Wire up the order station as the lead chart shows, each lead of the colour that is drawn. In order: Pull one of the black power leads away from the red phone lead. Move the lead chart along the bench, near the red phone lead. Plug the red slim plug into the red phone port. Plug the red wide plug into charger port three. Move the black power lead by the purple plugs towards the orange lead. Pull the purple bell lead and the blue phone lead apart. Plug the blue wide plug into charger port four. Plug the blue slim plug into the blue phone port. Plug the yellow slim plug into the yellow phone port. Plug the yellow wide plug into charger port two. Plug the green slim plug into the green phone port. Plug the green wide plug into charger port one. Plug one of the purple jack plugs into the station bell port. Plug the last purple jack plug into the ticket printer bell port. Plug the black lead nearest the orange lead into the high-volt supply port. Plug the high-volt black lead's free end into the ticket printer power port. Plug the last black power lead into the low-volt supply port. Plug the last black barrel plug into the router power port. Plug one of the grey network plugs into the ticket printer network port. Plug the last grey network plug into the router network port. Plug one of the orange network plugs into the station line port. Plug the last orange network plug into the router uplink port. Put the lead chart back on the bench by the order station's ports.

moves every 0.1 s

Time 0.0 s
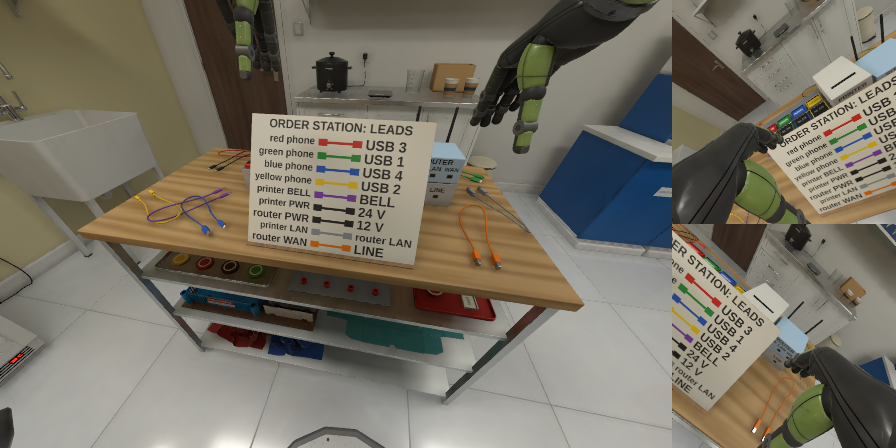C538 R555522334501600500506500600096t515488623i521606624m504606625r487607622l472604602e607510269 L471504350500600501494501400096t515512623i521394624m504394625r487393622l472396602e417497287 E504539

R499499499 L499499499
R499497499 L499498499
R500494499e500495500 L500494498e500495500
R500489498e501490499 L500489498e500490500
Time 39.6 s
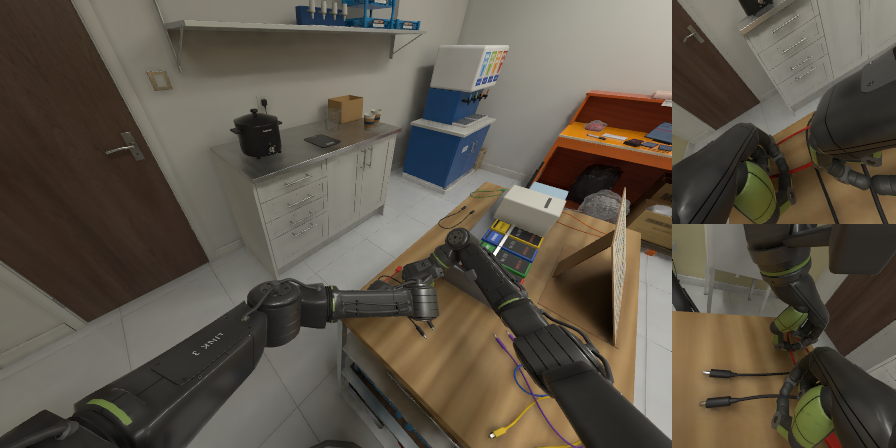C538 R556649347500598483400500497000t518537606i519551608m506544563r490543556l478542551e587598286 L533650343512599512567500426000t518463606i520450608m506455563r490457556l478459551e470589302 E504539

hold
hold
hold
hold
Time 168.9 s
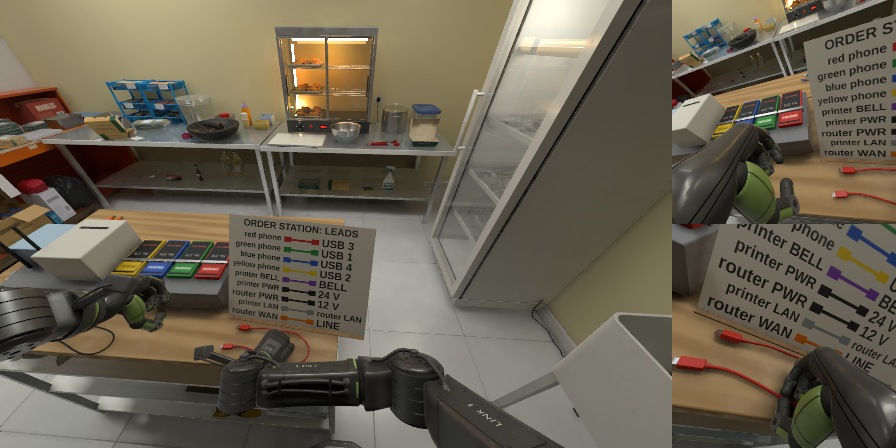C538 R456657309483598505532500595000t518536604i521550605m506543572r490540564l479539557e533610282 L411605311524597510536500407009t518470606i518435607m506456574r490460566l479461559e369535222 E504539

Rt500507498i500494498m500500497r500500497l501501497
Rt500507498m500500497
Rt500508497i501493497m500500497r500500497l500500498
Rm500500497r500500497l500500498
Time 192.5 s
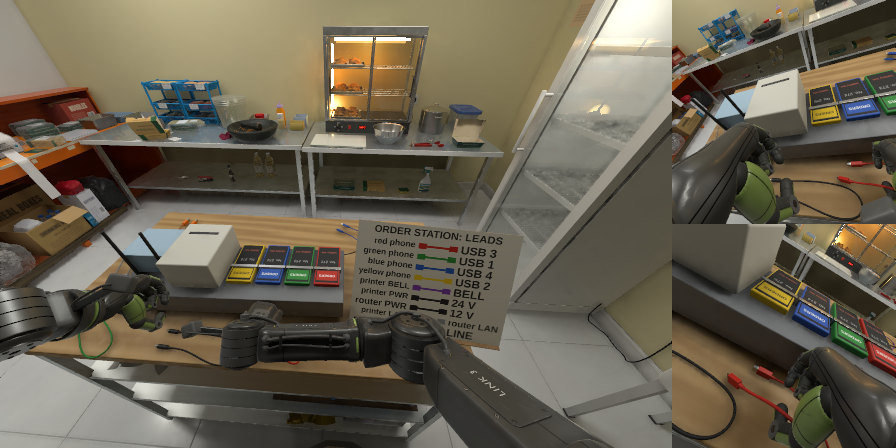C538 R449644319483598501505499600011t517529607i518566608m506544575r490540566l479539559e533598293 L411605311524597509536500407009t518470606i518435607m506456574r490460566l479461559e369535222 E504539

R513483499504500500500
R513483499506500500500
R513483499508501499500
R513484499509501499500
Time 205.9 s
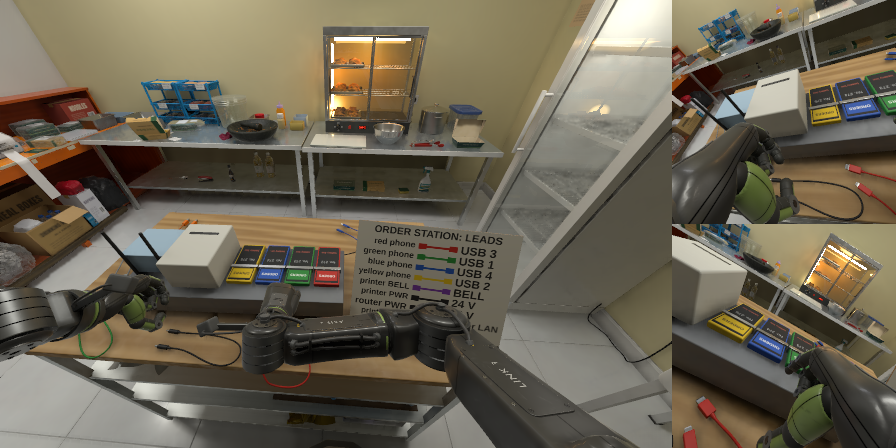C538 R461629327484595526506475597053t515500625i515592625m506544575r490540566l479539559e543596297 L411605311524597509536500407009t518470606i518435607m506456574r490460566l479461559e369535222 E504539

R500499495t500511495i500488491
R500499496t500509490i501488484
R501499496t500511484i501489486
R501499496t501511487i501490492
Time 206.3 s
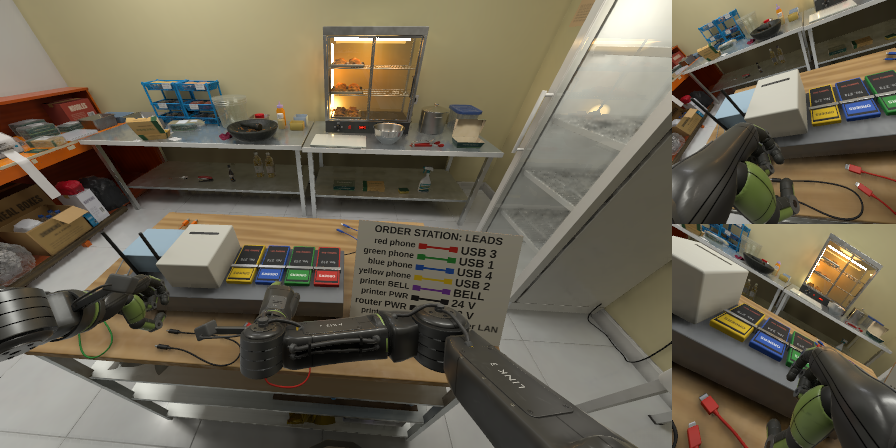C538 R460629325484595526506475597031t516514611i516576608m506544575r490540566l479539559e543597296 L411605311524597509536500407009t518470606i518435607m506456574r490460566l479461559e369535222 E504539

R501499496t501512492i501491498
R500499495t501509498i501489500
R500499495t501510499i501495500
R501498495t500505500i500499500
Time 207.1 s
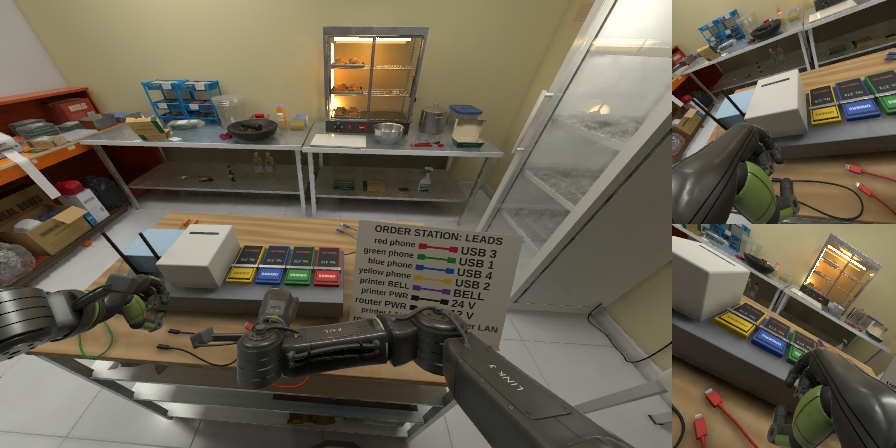C538 R460629322484595526506475597013t517527607i517565608m506544574r490540566l479539559e543598296 L411605311524597509536500407009t518470606i518435607m506456574r490460566l479461559e369535222 E504539

R500499495t500501499i500497499
R500499496t501505498i501494498m500500498r500500498l500501498e497498501
R501499496t500501499i500498499m500500501r499500500l500501500e497497502
R501499496t500501501i499502501r500500501l500500501
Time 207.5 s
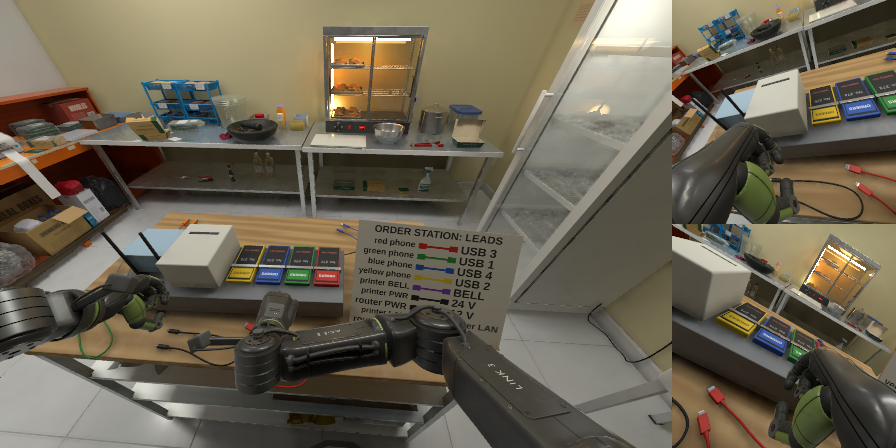C538 R460629321484595526506475597008t517530605i518562607m506543573r490540565l478539559e542597296 L411605311524597509536500407009t518470606i518435607m506456574r490460566l479461559e369535222 E504539

R501500496i499503501
R503504496498502500500
R506509496496504501500
R507511496495504501500
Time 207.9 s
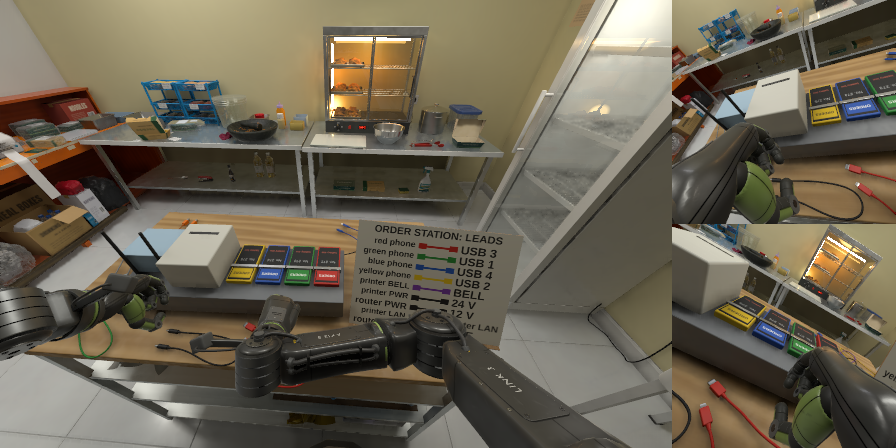C538 R461632319484596523509478597009t517529607i518564608m506544575r490540566l478539560e542599295 L411605311524597509536500407009t518470606i518435607m506456574r490460566l479461559e369535222 E504539

R508512496494505501500
R508513496493505501500
R507513496494505501500
R507513496494505501500
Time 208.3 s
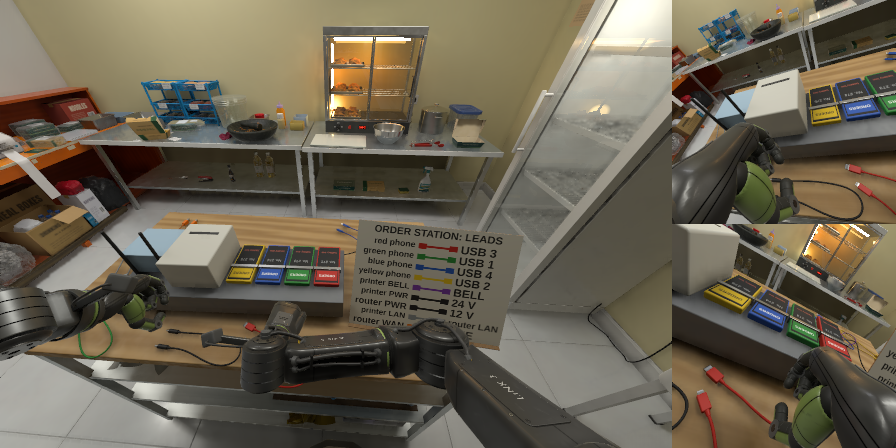C538 R464638317484598515517488598009t517529607i518564608m506544575r490540566l478539560e543602292 L411605311524597509536500407009t518470606i518435607m506456574r490460566l479461559e369535222 E504539

R508513496494505501500
R508513496494505501500
R507512497494505501500
R506511497495504501500e502503497
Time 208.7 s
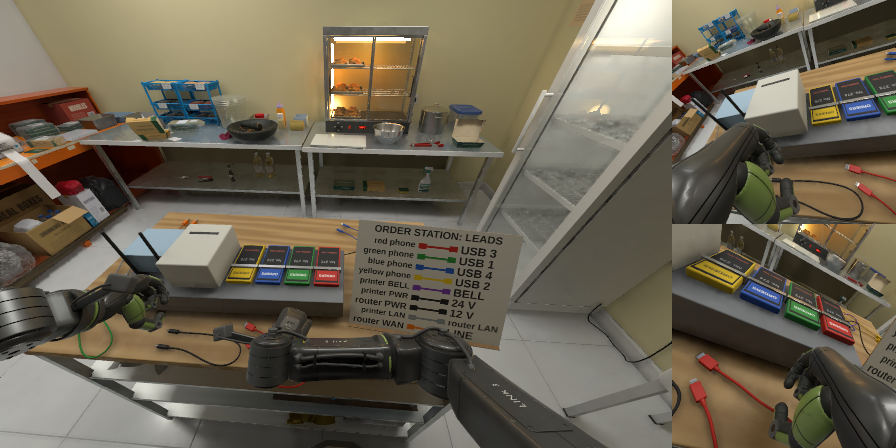C538 R467644316484598507524497597009t517529607i518564608m506544575r490540566l478539560e545606289 L411605311524597509536500407009t518470606i518435607m506456574r490460566l479461559e369535222 E504539

R505509497496503501500
R504504498
hold
R501499499
hold
R500500499
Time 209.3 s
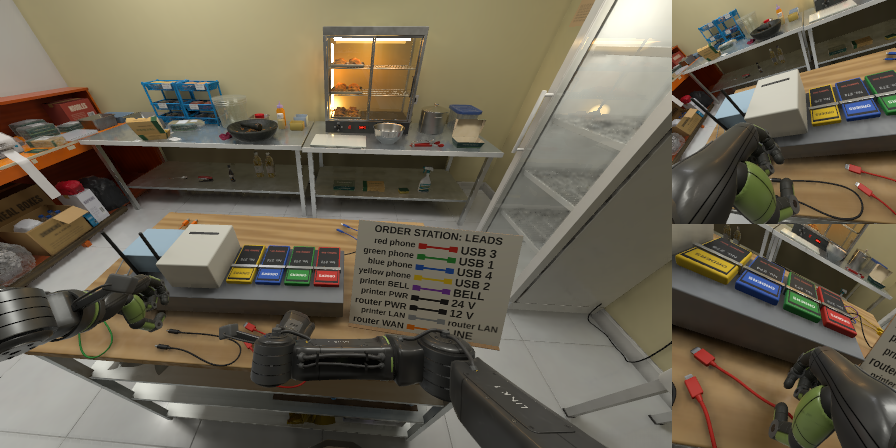C538 R468646315483598505526500597009t517529607i518564608m506544575r490540566l478539560e546607289 L411605311524597509536500407009t518470606i518435607m506456574r490460566l479461559e369535222 E504539

R500506498
R501512497t500502500
R502513498t501503499i501497499m500500499r500500499l501500499
R501512498t500503500i500497500m500500499r499500500l501500500
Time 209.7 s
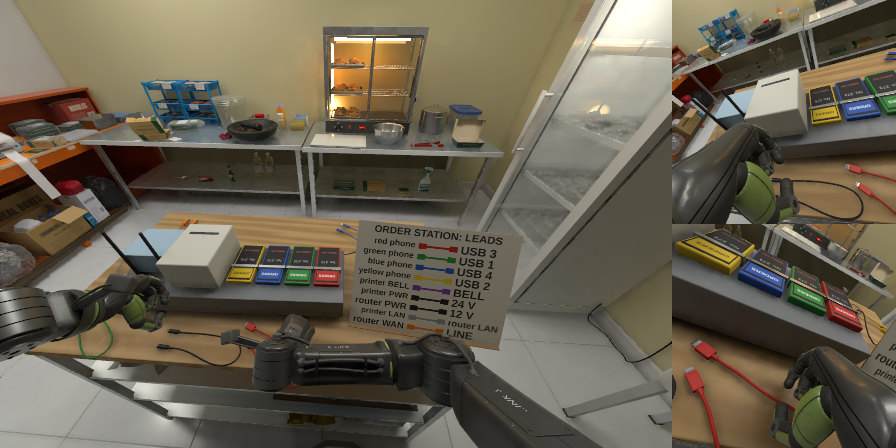C538 R468651315483598505526500597008t517531606i518564607m506544574r490540566l479539560e546608287 L411605311524597509536500407009t518470606i518435607m506456574r490460566l479461559e369535222 E504539

R501510498t500503499i500497499r500500499l500500499
R501508499t500499500i500500501m500500501r500500501l500500501
R501507500t500502499i500497499m500500499r500500499l500500499
R501506499t500499500i500500501m500500501r500500501l501500500
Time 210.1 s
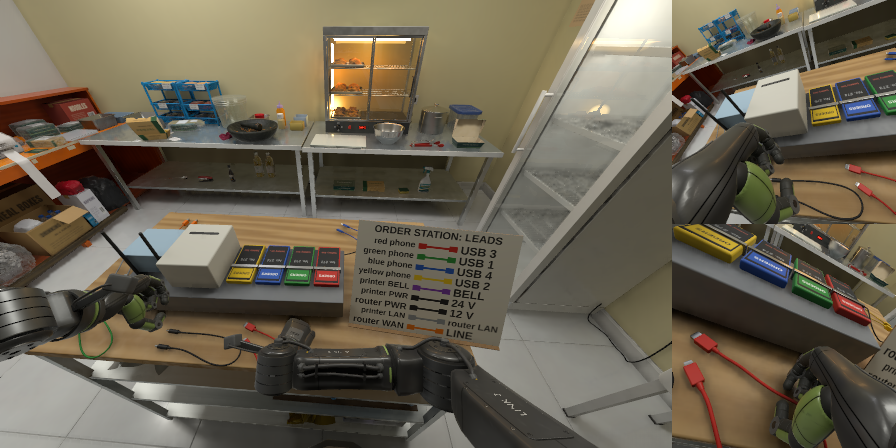C538 R468655315483598504526500597005t518532606i518561608m506543574r490540566l479539560e546610286 L411605311524597509536500407009t518470606i518435607m506456574r490460566l479461559e369535222 E504539

R501503499
Rt500499501
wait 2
Rt500505500i501495500
hold
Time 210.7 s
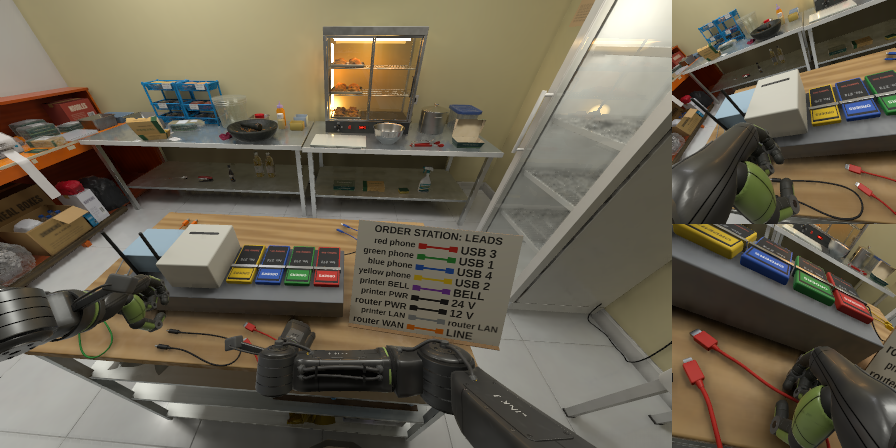C538 R468656315483598505526500597004t517533607i518561608m506543575r490540566l479539559e546610286 L411605311524597509536500407009t518470606i518435607m506456574r490460566l479461559e369535222 E504539

Ri500494500
Ri500494500
Rt500501500i500495500
Rt500496500i501494499
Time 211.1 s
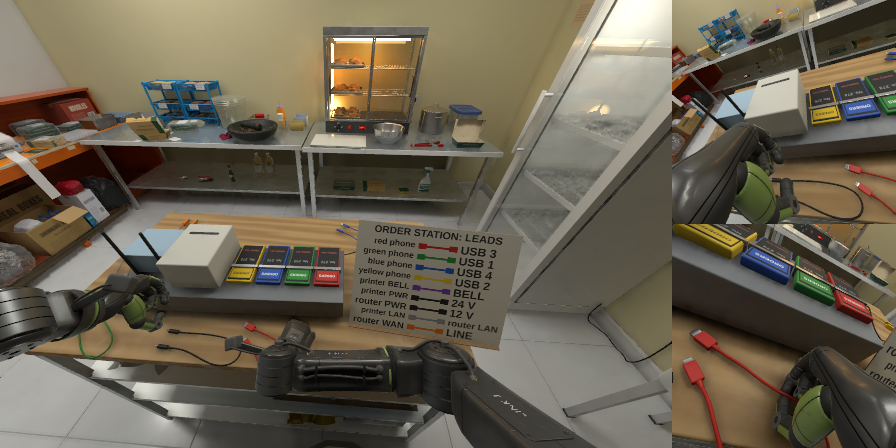C538 R468656314483598505526500597000t517537607i519553609m507543575r490540566l479539559e546610286 L411605311524597509536500407009t518470606i518435607m506456574r490460566l479461559e369535222 E504539

Ri501494498
Rt500501499i500498498r500500499
Rt501507497i501497497m500500498r500501498l500500499
Rt501511496i501494496m500500497r500500497l500500497
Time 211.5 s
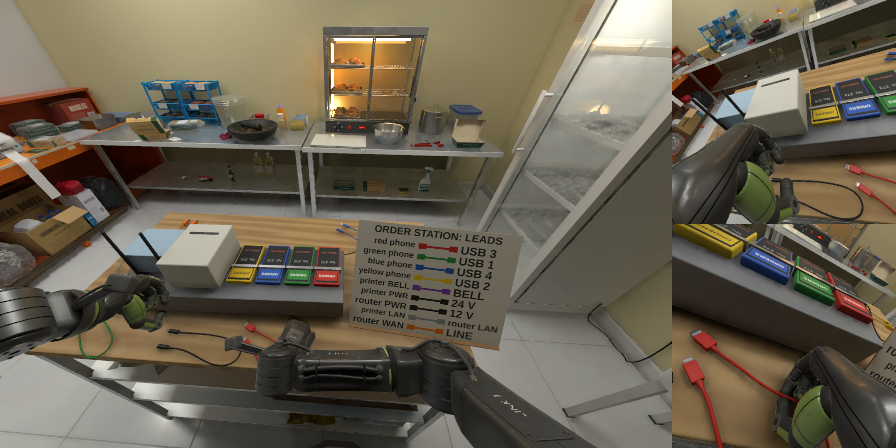C538 R468656314483598505526500597000t518536606i519550607m507543574r490540566l479539559e546610286 L411605311524597509536500407009t518470606i518435607m506456574r490460566l479461559e369535222 E504539

Rt501510495i502492495m500500497r500500497
Rm500500497r500500497l501500497
Rt501510496m500500497r500500497
Rm500500497r500500497l501501498
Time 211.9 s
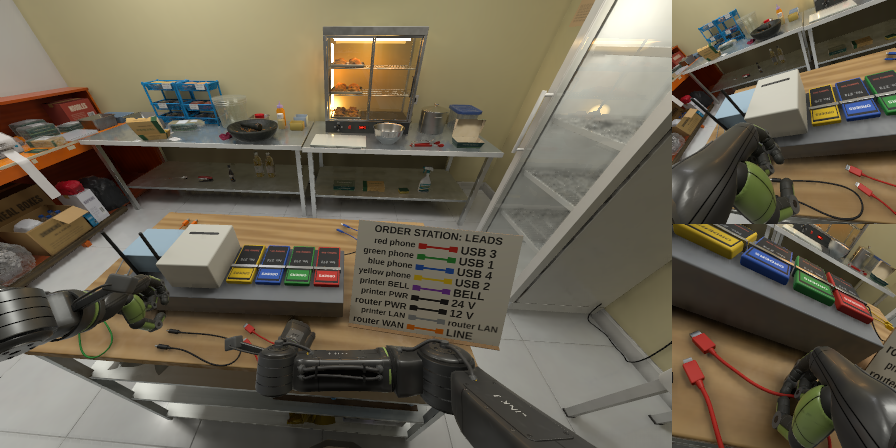C538 R468656314483598505526500597000t518537606i519550607m507544570r490540562l479539556e546610286 L411605311524597509536500407009t518470606i518435607m506456574r490460566l479461559e369535222 E504539

Rm500500497r500500497l500500498
R501497500m500500497l500500498
R501493500m500500497r500501497l500500498
R501490499m500500497l500501498
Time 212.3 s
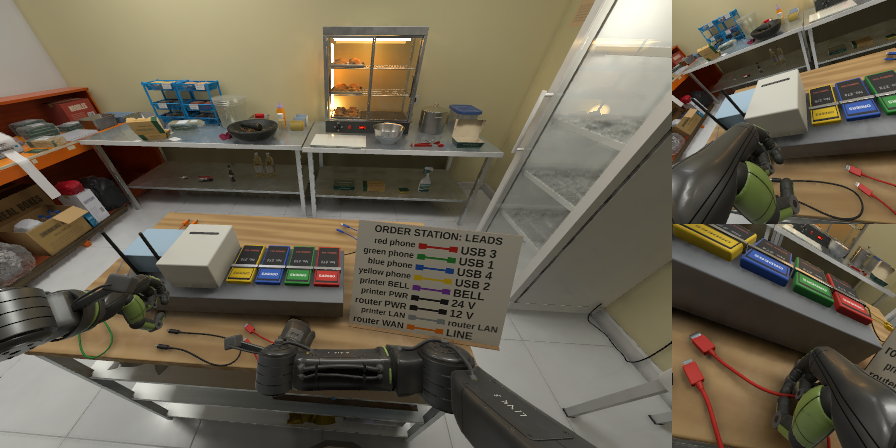C538 R468655315483598505526500597000t518538606i519551607m507544566r491540559l479539553e546610286 L411605311524597509536500407009t518470606i518435607m506456574r490460566l479461559e369535222 E504539

R501490499m500500497e498495505
R500490499m500501498r499501499l500501499
R500491499l500501499
R501494499m500501499r499501499
